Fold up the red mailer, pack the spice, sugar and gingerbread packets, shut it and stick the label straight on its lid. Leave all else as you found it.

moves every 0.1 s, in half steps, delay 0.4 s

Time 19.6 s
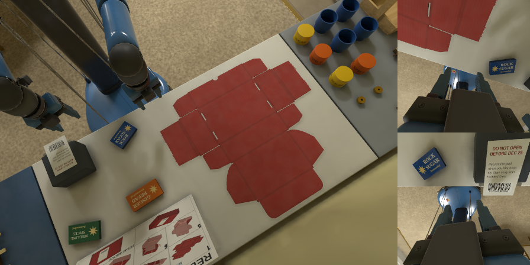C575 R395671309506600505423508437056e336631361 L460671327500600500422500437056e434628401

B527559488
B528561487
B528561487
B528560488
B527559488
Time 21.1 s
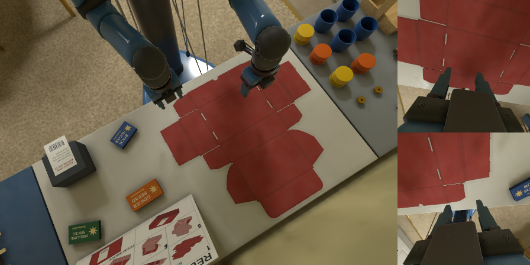C575 R475671327506600504416507447056e422631385 L542672336500600500415500447056e523628413

hold
hold
hold
hold
R503514503 L506536502
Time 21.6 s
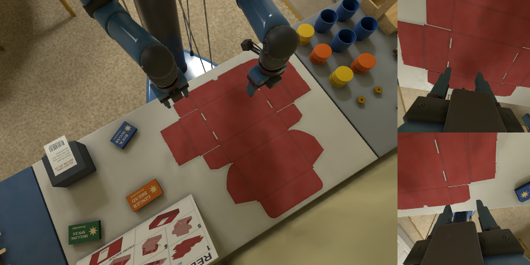C575 R477671327506600504416508447056e425631385 L544671336500600500415500447056e526628413

R501528504 L509572503500502500500
R501534504500502500500 L509584505500504500500
R503532503 L509582505
R503532503 L508570503
R505532504 L504554501
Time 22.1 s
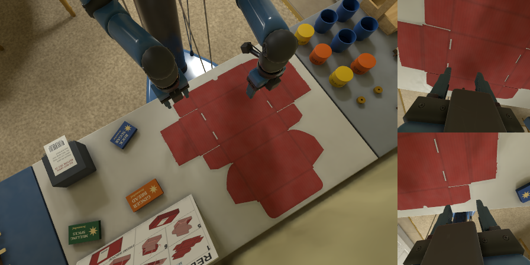C575 R478674327506600504416507447056e424631386 L545680336500600500415500448056e526628414

R505532504500502500500 L500536500
R503534505 L500522500
R501534504 L500516500
R501532504498502499500 L499516502
R503532505 L500516500
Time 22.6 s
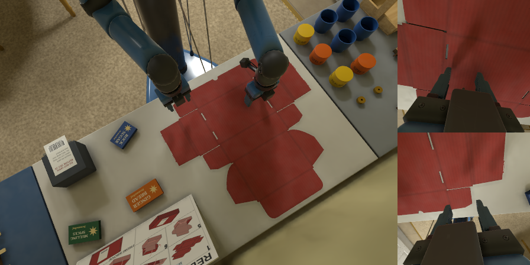C575 R479685328506600504415507448056e423630387 L547698337500600500414500449056e527628414

R505530504 L500520500
R504518499 L500522500
R503506497
hold
hold
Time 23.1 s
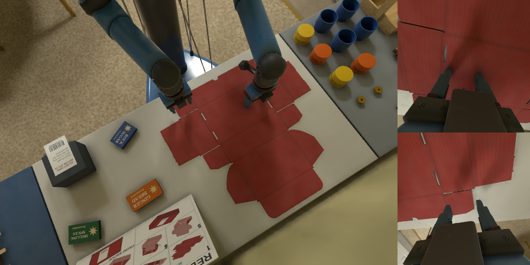C575 R479693330506600503414507449056e423630387 L547699337500600500414500449056e527627413

hold
hold
R502502494
R503502492
hold
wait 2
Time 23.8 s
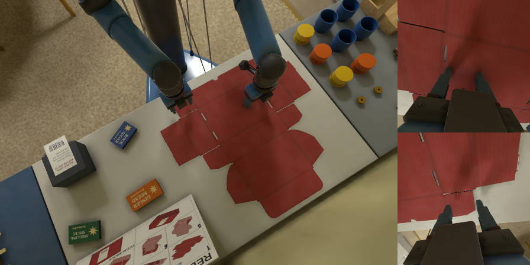C575 R479694330506600503414507449056e423630387 L547699337500600500414500449056e527628413

R503514497
R503526497
R504530495
R504528495
R505518497
R508506501
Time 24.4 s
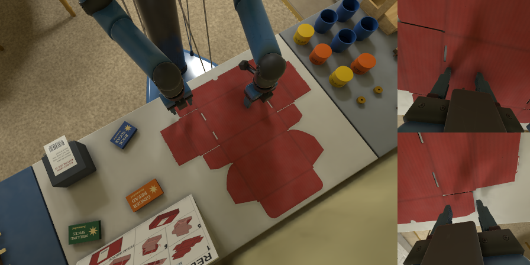C575 R479696330506600503414507449056e423630387 L547699337500600500414500449056e527628413

R514506503
R517506506
R515504505503502497500
R514502503
R514490503
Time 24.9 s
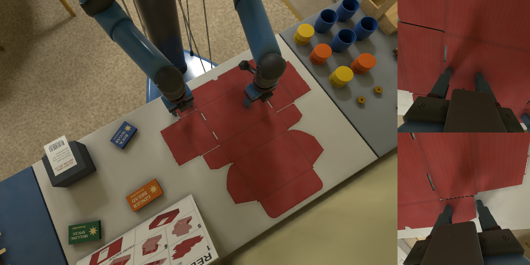C575 R480699330505600503414506449057e424631386 L547699337500600500414500449056e527628413

R514476503
R519462506
R525456508
R535454514
R546454520
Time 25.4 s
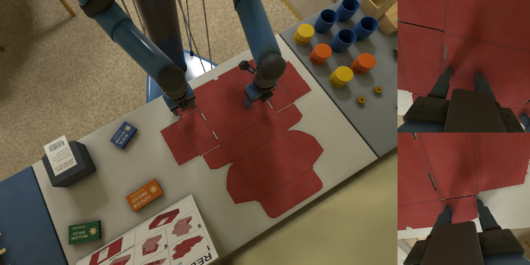C575 R481698330505600503414506450058e423631386 L547699337500600500414500449056e527628413

R559462526
R566476530
R571494534
R571512534
R563532532
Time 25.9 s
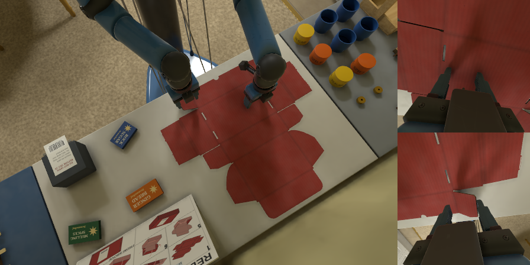C575 R488684335504600503413505450058e425631383 L547699337500600500414500449056e527627413

R553550524
R537568516
R526572511
R515550505
R506526502
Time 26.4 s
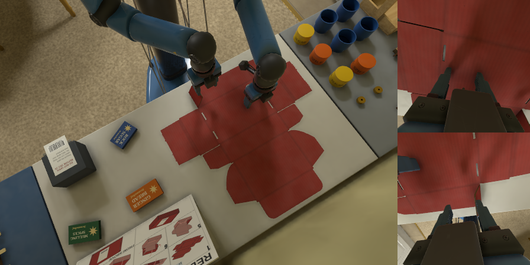C575 R505683344505600503414506450055e432631378 L547699337500600499414500449056e527627413

R503478499
R501436492
R497424472
R496434450
R498460423
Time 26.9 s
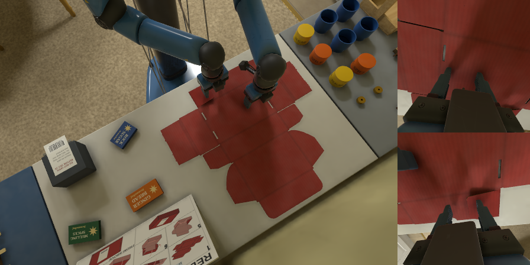C575 R509695347506600504414507450056e433631378 L547699337500600500414500449056e527628413

R499484403
R497496396
R498500394
R498504394
R499508394
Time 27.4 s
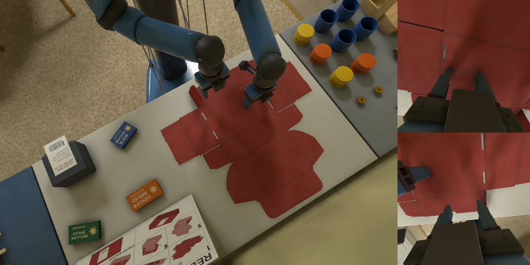C575 R508679334507600504414508450056e439630373 L547699337500600500414500449056e527628413

R501514395
R503520396
R503522398
R503528404
R504556432
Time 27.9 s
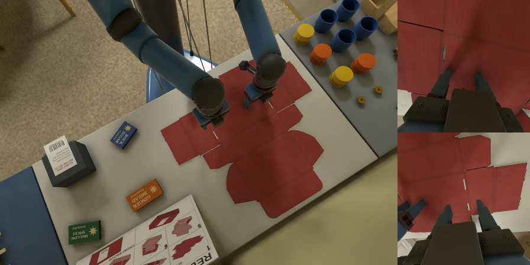C575 R507680305507600504414508450056e449626358 L547699337500600500414500449056e527628413

R502578463
R501554484
R502518494
R503504499
hold
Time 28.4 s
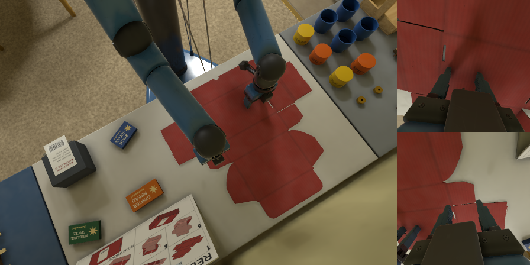C575 R507693282506600505414508450056e457618342 L547699337500600500414500449056e527628413

hold
hold
R503506497
hold
R503504499
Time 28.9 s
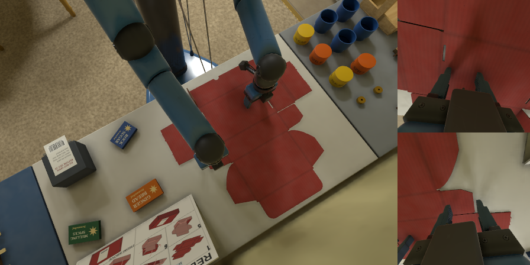C575 R507695282506600504414507450056e458618342 L547699337500600500414500449056e527628413

hold
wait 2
R501520498
R500536500500502500500
R502528501
R508510501
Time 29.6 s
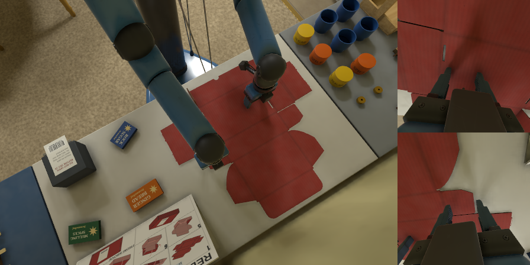C575 R507696282507600504414507450056e458618342 L547699337500600500414500449056e527628413

R513508504
R517508506
R515508505
R511504504
R511492504
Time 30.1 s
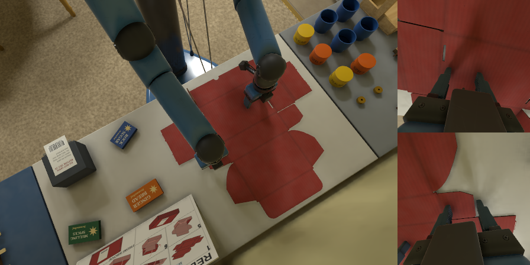C575 R508699283505600503413506451057e459617341 L547699337500600500414500449056e527627413

R513478504
R518466508
R525458513
R536454518
R547456524
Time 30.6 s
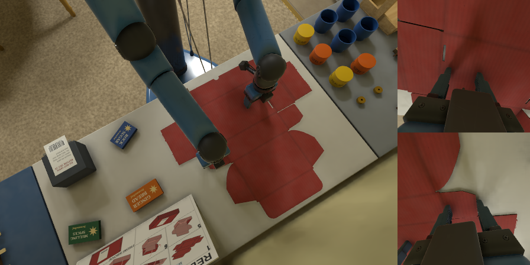C575 R508697283505600503413506451058e459618342 L547699337500600500414500449056e527628413

R559466530
R566478535
R570498538
R568516536
R563536534 L499522504
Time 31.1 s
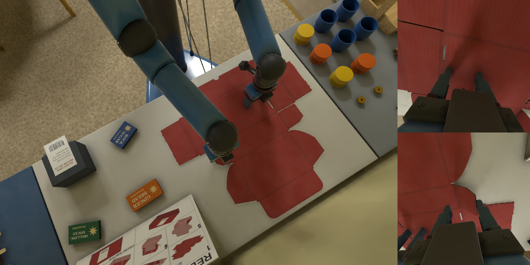C575 R516683287505600502413505451058e461618344 L547699337500600500414500449056e527627413

R554552529
R536568518
R524572510
R518552504
R508528501
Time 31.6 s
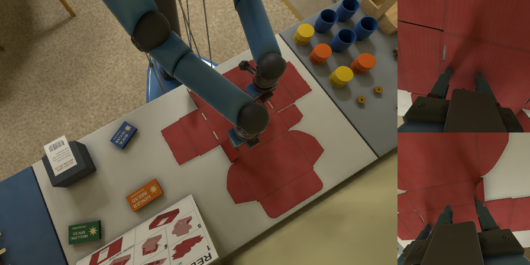C575 R534688298505600503413506451056e470614345 L547699337500600499414500449056e527627413

R503478499
R496438499500500500524
R482434511499500502500
R466450525499500504500
R453484541498500506500
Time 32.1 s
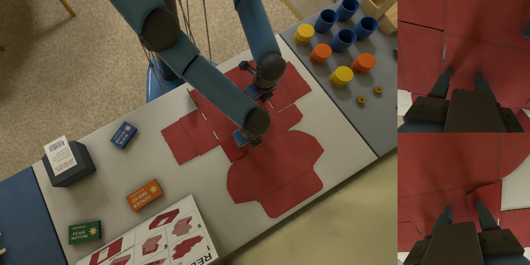C575 R536692299506600503413507451056e473612344 L547699337500600500414500449056e527628413

R443518551497500508500
R444538549497500508500
R453544541497500508500
R473550523
R491552508 L501516504
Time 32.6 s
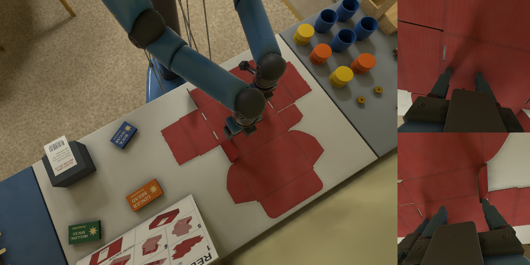C575 R524686309502600501413502450080e461622355 L547699337500600500414500449056e527628413

R500540500 L509486505501502503500
R501526498 L524452504
R502518501 L550440489497502501500
R499516502 L572454480497502503500
R499516502 L585472472498500506500
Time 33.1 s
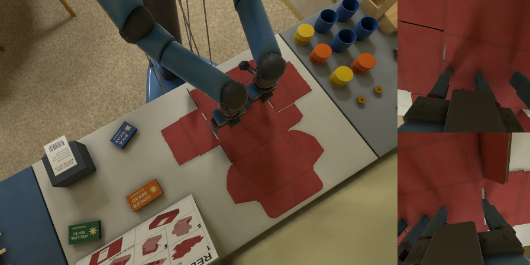C575 R519697313500600500413500451080e456625360 L547698337500600500414500450056e527628414

R497524501 L592488465498500506500
L594494460497500503500
L591502461497500503500
L571532471499500504500
L544558481
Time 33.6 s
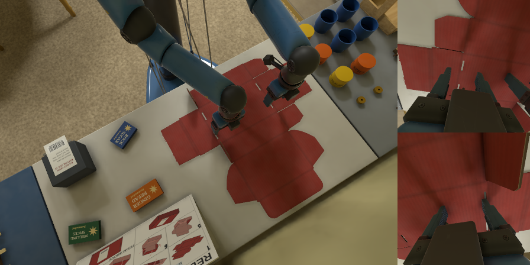C575 R519699313500600499413500450080e457624359 L567687332496600498413495451056e536624405

L520544490
L506516496
hold
hold
hold
